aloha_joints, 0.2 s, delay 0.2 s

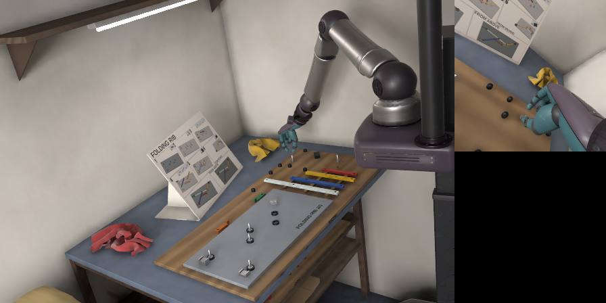R joints 45 69 7 79 -89 -13 60, 566 -337 833, 0 1 -100, 98 -20 0, 7, tips 15 31 125, 15 62 125, 7 44 74, -10 41 66, -21 39 60. Torso joints 797. Base. Camera -252 1378 1661, 50 -77 -38, -86 -47 -18
[0.786, 1.207, 0.125, 1.385, -1.559, -0.224, 1.048, 0.07, 0.015, 0.031, 0.125, 0.015, 0.062, 0.125, 0.007, 0.044, 0.074, -0.010, 0.041, 0.066, -0.021, 0.039, 0.060, 0.797, 0.000, 0.000, 0.000]

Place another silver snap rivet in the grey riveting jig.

[0.778, 1.243, 0.090, 1.325, -1.626, -0.243, 1.145, 0.07, 0.015, 0.031, 0.125, 0.015, 0.063, 0.125, 0.007, 0.044, 0.073, -0.010, 0.041, 0.066, -0.021, 0.039, 0.060, 0.797, 0.000, 0.000, 0.000]
